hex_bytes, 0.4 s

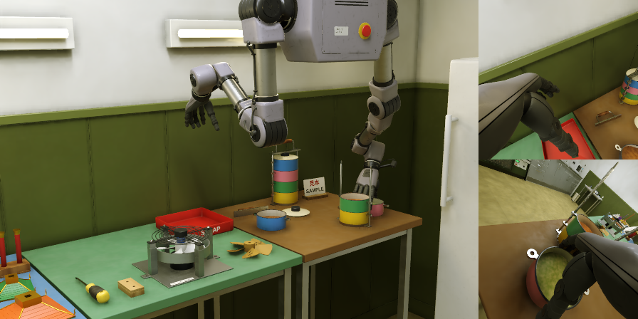R 511 626 2163, 0 100 0, -43 0 -90, 96, tips 16 -22 118, 27 115 118, 5 117 119, -17 117 116, -42 112 96. L -112 283 1999, 27 94 21, 54 3 -84, 96, tips 15 12 123, 26 -105 124, 5 -106 125, -16 -106 122, -40 -102 103. Base. Camera 664, 0 20 98, 100 1 0

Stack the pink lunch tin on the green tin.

80080080080080080009E80F8888417EE75683980075C82F80D744835800800800800800800800800800000800800800800800800800800800800800800800800800800800800
